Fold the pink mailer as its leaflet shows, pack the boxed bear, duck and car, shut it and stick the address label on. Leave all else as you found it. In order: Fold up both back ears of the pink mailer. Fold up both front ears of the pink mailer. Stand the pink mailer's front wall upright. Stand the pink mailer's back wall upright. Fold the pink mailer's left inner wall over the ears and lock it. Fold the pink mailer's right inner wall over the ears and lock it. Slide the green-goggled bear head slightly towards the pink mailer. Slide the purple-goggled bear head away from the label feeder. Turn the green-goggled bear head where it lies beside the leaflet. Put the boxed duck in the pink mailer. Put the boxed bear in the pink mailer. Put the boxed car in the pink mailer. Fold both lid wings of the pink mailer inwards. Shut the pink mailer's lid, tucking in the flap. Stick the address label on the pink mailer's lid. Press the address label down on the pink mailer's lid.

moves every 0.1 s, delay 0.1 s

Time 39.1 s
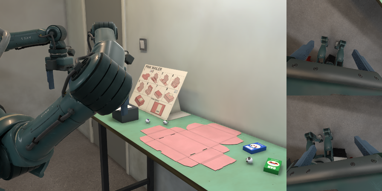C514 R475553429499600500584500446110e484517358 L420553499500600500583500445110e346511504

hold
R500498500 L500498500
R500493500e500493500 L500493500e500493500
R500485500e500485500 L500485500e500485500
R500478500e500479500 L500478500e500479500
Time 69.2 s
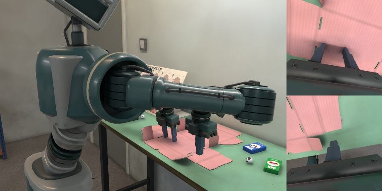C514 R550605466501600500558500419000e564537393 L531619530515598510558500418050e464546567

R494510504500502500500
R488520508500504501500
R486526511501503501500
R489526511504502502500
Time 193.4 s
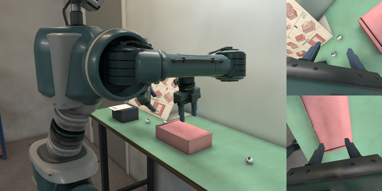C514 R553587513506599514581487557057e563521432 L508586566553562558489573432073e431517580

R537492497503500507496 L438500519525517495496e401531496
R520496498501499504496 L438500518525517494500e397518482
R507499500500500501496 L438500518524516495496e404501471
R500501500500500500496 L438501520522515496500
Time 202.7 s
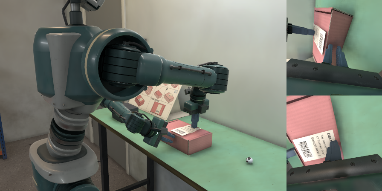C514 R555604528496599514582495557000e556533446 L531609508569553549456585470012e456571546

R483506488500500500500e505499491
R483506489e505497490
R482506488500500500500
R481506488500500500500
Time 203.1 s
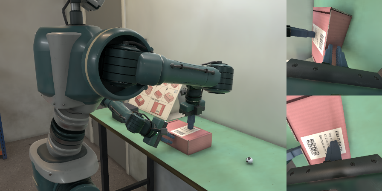C514 R550604524498599515582493557000e558531442 L531610508569553549456585470012e456571546

R481506488500500500500
R481506488
R481506488500500500500
R481506488
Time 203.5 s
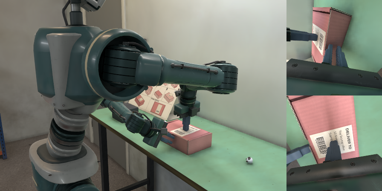C514 R544604519499599517582491557000e559531438 L531610508569553549456585470012e456571546

R481506488500500500500
R482506488
R482506488499500501500
R487506491499500501500
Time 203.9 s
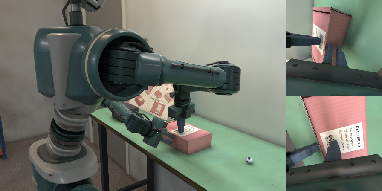C514 R538604515502598518582488557000e560531436 L531610508569553549456585470012e456571546

hold
hold
hold
R494506495
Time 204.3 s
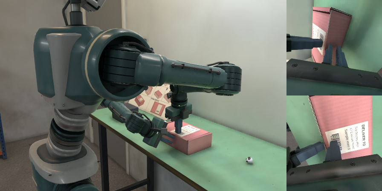C514 R536604514502598518582488557000e560531435 L531610508569553549456585470012e456571546

R492506494
R492506494
hold
hold
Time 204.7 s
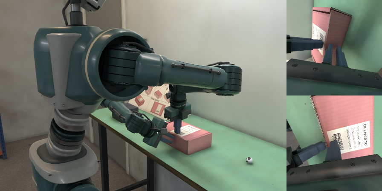C514 R535604513502598519582488556000e561531435 L531610508569553548456585470012e456571546

hold
R498495498
R502483497e503488497 L501499502
R512466488e508478484 L492492501
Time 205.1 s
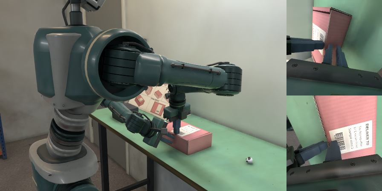C514 R534603513501598517582489557000e561529435 L531610508569553549456585470012e456571547

R520458473500500500540e512473466 L482484503499500501500
R528464459500500500540 L478477518496500506500
R534474452500500500540 L478472536492500512540
R537480449500500501540 L479469545490500515540
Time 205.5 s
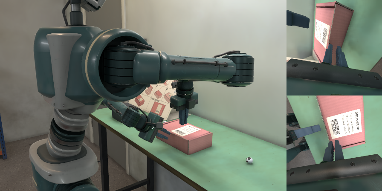C514 R544588500501598518582489557015e566520416 L524602513566559546451581466014e449566556

R536482450499500500540 L479468546489500516540e472463540
R530485457499500500540 L479468545489499516540e471460537
R522489468499500500533 L479469543490499515534
R513494482 L482474536491500513500
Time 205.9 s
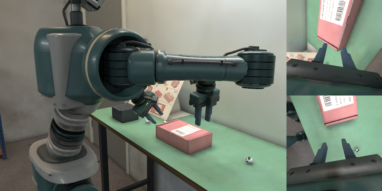C514 R558581482501598518582489557051e565517396 L515589532551579535435562455050e436551571

R504498494500500500500 L486481527493500510500
L492490515
hold
R500501500 L500500500
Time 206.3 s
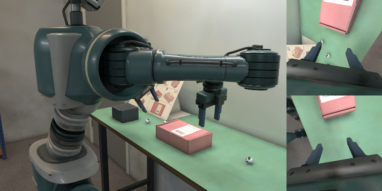C514 R560580479501598518582489557070e565517394 L509582542541586529429550451070e430544575

hold
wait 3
L501501500
hold
hold
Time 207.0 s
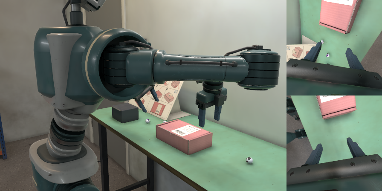C514 R560580479501598518582489557070e565517394 L510582542541586529429550451070e430544575

hold
R500504512499500500460
R501509526498500501460
R501514540496500502460e506502547 L500501500
R501517548496500502460
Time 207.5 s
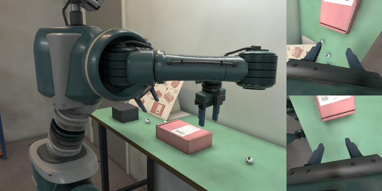C514 R560583486500599515582492557052e566518406 L510582542541586529429550451070e431545575

R500518552496500501460
R500519553496500502461
R499521553496500502500
R499523549496500501500
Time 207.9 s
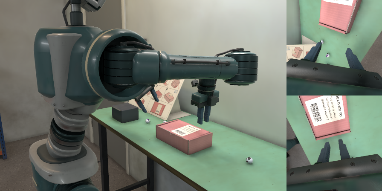C514 R560590508497600509582498557016e563523432 L510583542541586529429550451070e431545575

R499525536
R498525523500500500500
R499520510
R500514503
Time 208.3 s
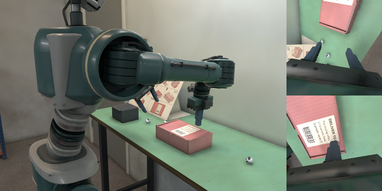C514 R558601521496600505582500558000e557529445 L510583542541586529429550451070e431545575

R501511500e499501502
R501510500500500500500e498501502
R501506500
R500505499
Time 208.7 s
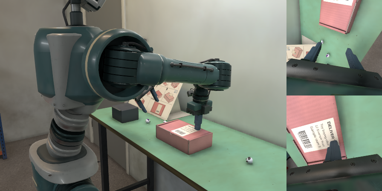C514 R559604522496600506582500557000e556530446 L510582542541586529429551451070e430544575

R499499499
R498493498
R491492494
R486496490
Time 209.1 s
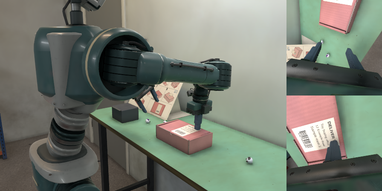C514 R558602521496600506582500558000e557529444 L510583542541586529429550451070e430544575

R489506492
R496513497
R499511500
hold
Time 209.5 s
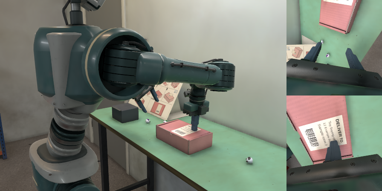C514 R554604519496600506582500557000e558530442 L510582542541586529429551451070e430544575

hold
hold
R499494500
R500482497
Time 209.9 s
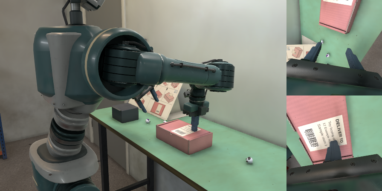C514 R554604518496600505582500558000e558530442 L510583542541586529429550451070e430544575

R503468484501500500500
R505462466502500499540e517475460
R507466452504500498540e518475443
R507474445505500498540
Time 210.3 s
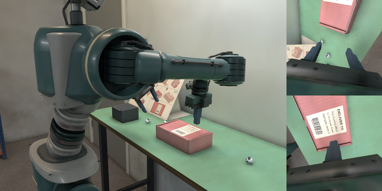C514 R556590507498600509582497557007e564521428 L510583542541586529429550451070e430544575

R507479442505500498540
R507480443505500498540
R505484452504500499540
R504488464503500499535
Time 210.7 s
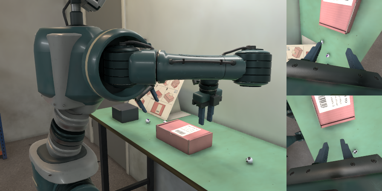C514 R560582484500599516582490557043e566517400 L510582542541586529429550451070e431545575

R502494480
hold
R500500499
hold
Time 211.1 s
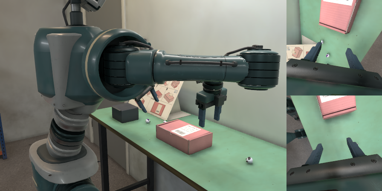C514 R560580479501598518582489557069e565517394 L510583542541586529429550451070e431545575

hold
hold
hold
hold
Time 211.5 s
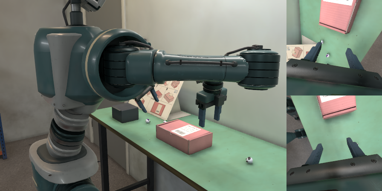C514 R560580479501598517582489557069e565517394 L510583542541586529429550451070e431545575

hold
hold
hold
hold
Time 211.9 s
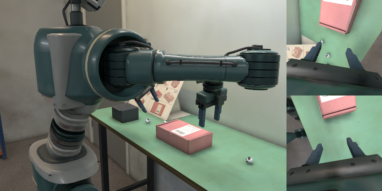C514 R560580479501598517582489557069e565517394 L510583542541586529429550451070e431545575

done
